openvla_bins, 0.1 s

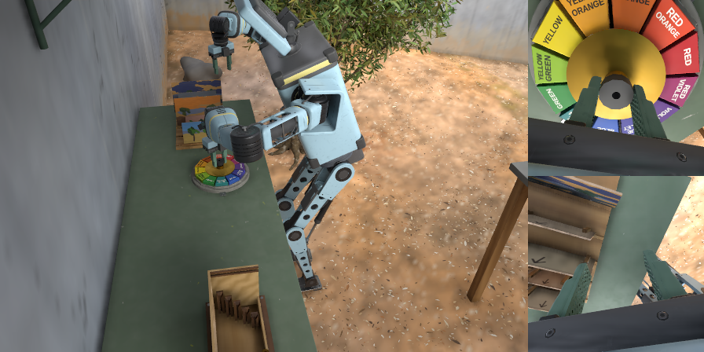R -193 -498 2032, 1 79 61, 79 -38 48, 62. L -178 -57 1735, 1 79 61, 81 -37 46, 35. Base. Camera 1071, -1 -80 -61

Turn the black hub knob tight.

128 128 128 128 128 128 143 128 128 128 128 121 122 50 128 128 128
